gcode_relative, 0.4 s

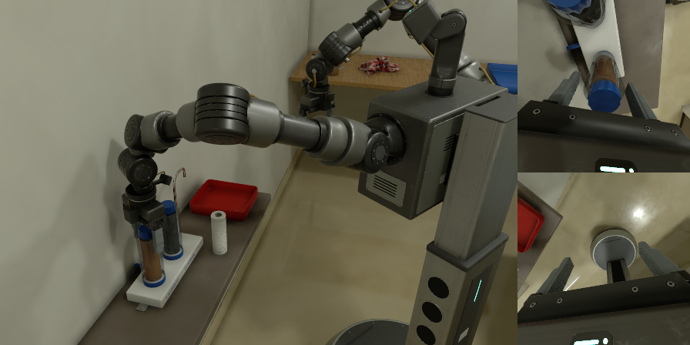R 457 16 234, 0 0 -100, 0 -100 0, 110. L 340 699 160, 0 0 -100, -99 -14 0, 77. Base. Camera -529 1039 854, 68 -54 -49, -62 -79 0

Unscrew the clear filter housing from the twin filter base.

T2 G91 G1 X-0.5 Y0.0 Z-1.0 A0.0 B0.0 C0.0 S34.8
